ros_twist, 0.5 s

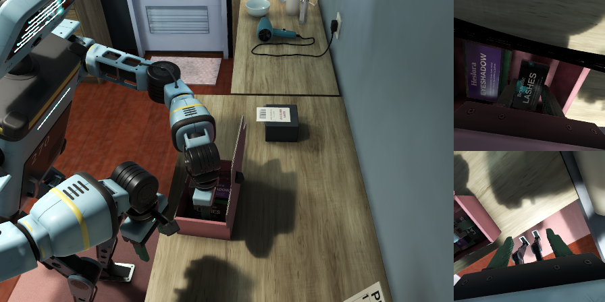R 476 -244 150, 1 0 -100, -26 -96 -1, 67. L 561 -59 42, 0 -1 -100, 0 -100 1, 48. Base. Camera 746 -685 914, -14 70 -70, 99 17 -3

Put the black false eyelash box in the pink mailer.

right_twist: {linear: {x: 0.000, y: 0.000, z: 0.000}, angular: {x: 0.00, y: 0.00, z: 0.00}}
right_gripper: {position: 0.067}
left_twist: {linear: {x: 0.000, y: 0.000, z: -0.039}, angular: {x: 0.00, y: -0.01, z: -0.02}}
left_gripper: {position: 0.063}
cmd_vel: {linear: {x: 0.000, y: 0.000}, angular: {z: 0.000}}
